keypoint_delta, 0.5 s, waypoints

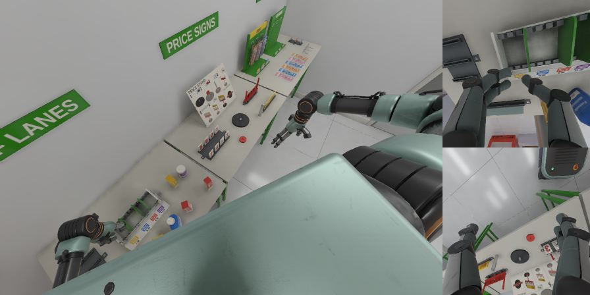R 333 620 421, 0 100 0, -91 0 -42, 126, tips 0 -75 146, 12 74 147, -12 74 147. L -476 779 8, -6 100 -4, 76 8 65, 17, tips 0 18 145, 12 -17 146, -12 -16 146. Base. Camera 911, 0 86 51, 100 0 0

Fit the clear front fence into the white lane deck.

R500500500 L532502394509501489483500530t500501500i500499500m500498500 B500500500
